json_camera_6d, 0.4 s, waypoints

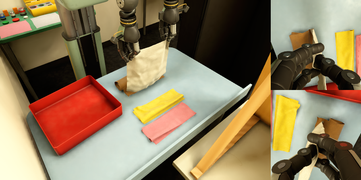R -25 -146 804, 1 71 70, -84 -38 40, 0, tips 0 -6 145, 23 -4 145, 0 9 149, -23 -4 145. L 157 -252 886, 6 69 72, 39 65 -65, 0, tips 0 7 145, 23 4 144, 0 -9 150, -23 4 144. Base. Camera 714, -2 -71 -70
{"right": {"position": [-0.025, -0.146, 0.804], "rotation": [-0.550, 0.592, -0.589, -0.835, -0.380, 0.397], "gripper": 0.000, "thumb": [0.000, -0.006, 0.145], "index": [0.023, -0.004, 0.145], "middle": [0.000, 0.009, 0.149], "ring": [-0.023, -0.004, 0.145]}, "left": {"position": [0.157, -0.252, 0.886], "rotation": [0.920, -0.317, 0.231, 0.389, 0.650, -0.653], "gripper": 0.000, "thumb": [0.000, 0.007, 0.145], "index": [0.023, 0.004, 0.144], "middle": [0.000, -0.009, 0.150], "ring": [-0.023, 0.004, 0.144]}, "base": [0.000, 0.000, 0.000]}

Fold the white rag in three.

{"right": {"position": [-0.011, -0.117, 0.805], "rotation": [-0.550, 0.593, -0.588, -0.835, -0.380, 0.398], "gripper": 0.000, "thumb": [0.000, 0.004, 0.140], "index": [0.023, -0.004, 0.145], "middle": [0.000, -0.003, 0.144], "ring": [-0.023, -0.005, 0.145]}, "left": {"position": [0.171, -0.223, 0.888], "rotation": [0.920, -0.316, 0.232, 0.388, 0.649, -0.654], "gripper": 0.000, "thumb": [0.000, -0.003, 0.140], "index": [0.023, 0.003, 0.144], "middle": [0.000, 0.005, 0.144], "ring": [-0.023, 0.004, 0.144]}, "base": [0.000, 0.000, 0.000]}
